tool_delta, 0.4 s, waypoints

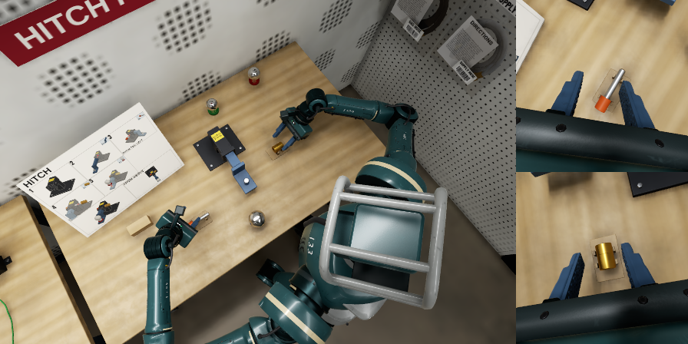R 97 1098 483, -49 81 -32, -55 0 83, 49. L -209 1063 203, 21 80 56, 80 19 -57, 48. Base. Camera 1179, 1 95 31, 100 -1 0

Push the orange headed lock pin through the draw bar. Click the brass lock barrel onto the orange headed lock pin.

R500500500 L455506498486503529500 B500500500
